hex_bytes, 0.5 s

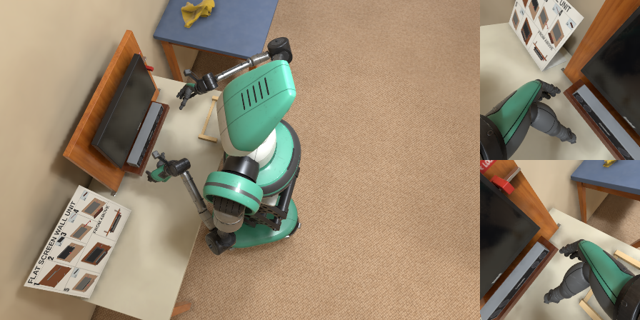R -308 1369 831, -64 60 -49, -23 46 86, 94, tips 15 -8 124, 21 101 126, 4 101 125, -12 102 121, -28 101 104. L -400 1374 513, -34 64 69, 64 -38 67, 94, tips 15 8 124, 21 -101 126, 4 -101 125, -12 -102 122, -27 -100 105. Base. Camera 2302, -2 93 36, 100 2 0

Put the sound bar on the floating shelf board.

done
